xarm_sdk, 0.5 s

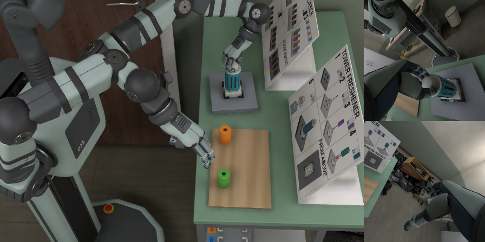R 472 -58 1288, 0 0 -100, 99 -15 0, 81, tips 13 -10 103, 18 89 104, 3 90 105, -11 90 102. L 397 501 1009, -1 1 -100, 55 83 0, 28, tips 13 -17 105, 18 -57 106, 3 -58 105, -11 -52 102. Base. Camera 733 -627 2165, -28 57 -78, 93 36 -7
right.set_servo_cartesian([472.4, -57.9, 1288.4, 179.8, 0.1, 81.4])
right.set_gripper_position(850)
right.move_thumb(12.5, -10.4, 103.3)
right.move_index(17.8, 89.0, 104.3)
right.move_middle(3.3, 89.6, 105.3)
right.move_ring(-10.5, 89.9, 102.2)
left.set_servo_cartesian([397.4, 500.7, 1009.2, 179.9, -0.8, 146.4])
left.set_gripper_position(296)
left.move_thumb(12.9, -17.2, 104.5)
left.move_index(18.0, -57.3, 105.5)
left.move_middle(3.3, -58.5, 105.3)
left.move_ring(-10.8, -52.3, 102.0)
base.move(0.0, 0.0, 0.0)

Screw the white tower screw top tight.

right.set_servo_cartesian([472.3, -58.2, 1288.4, 179.8, 0.1, 81.4])
left.set_servo_cartesian([397.3, 497.7, 1009.0, 179.6, -0.3, 179.3])
left.set_gripper_position(459)
left.move_thumb(12.8, -9.8, 104.5)
left.move_index(18.0, -67.1, 105.5)
left.move_middle(3.3, -66.7, 105.3)
left.move_ring(-10.8, -64.7, 102.0)
base.move(0.2, 0.0, 0.0)
